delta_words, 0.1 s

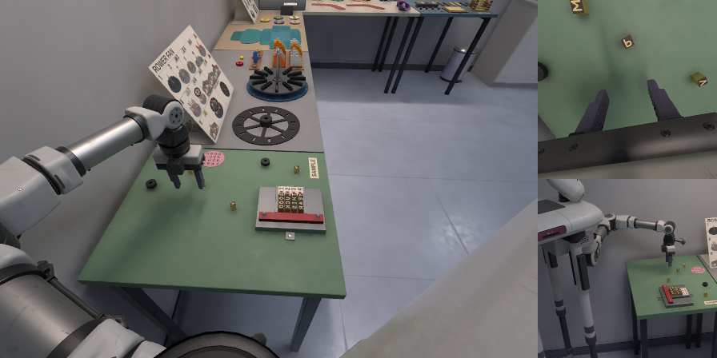R -222 505 469, 1 100 -1, 100 -1 -3, 55. Base. Camera 573, 0 72 69, 100 0 0

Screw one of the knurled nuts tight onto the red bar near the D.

R left 56 down 2 away 22 cw 24 B500500500
